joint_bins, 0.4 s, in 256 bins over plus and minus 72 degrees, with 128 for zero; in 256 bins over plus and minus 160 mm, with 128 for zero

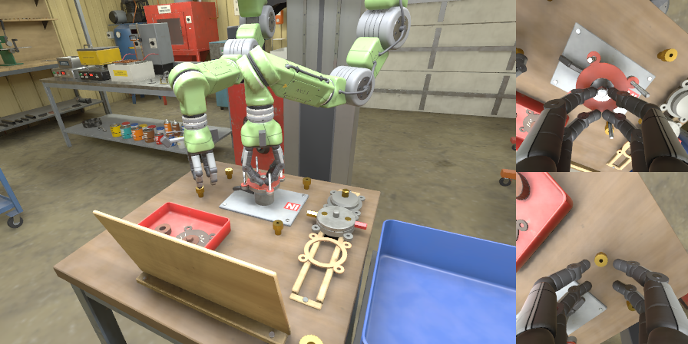R joints -5 -35 83 44 143 112 -80, 438 -165 875, 0 0 -100, -65 -76 0, 32, tips 19 -24 146, 18 24 147, -18 24 146, -18 -24 147. L joints -28 -6 35 83 122 145 90, 426 12 907, 0 0 -100, -50 87 0, 14, tips 19 15 147, 18 -15 147, -18 -8 144, -18 8 144. Torso joints 792. Base. Camera 975 296 1251, -78 -42 -47, -45 89 -5

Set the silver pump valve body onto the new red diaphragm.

128 128 128 128 128 128 128 65 128 128 128 128 128 128 128 128 128 128 128 128 128 123 144 124 114 144 114 39 128 129 128 128 127 128 128 123 130 128 133 130 128 128 128 128
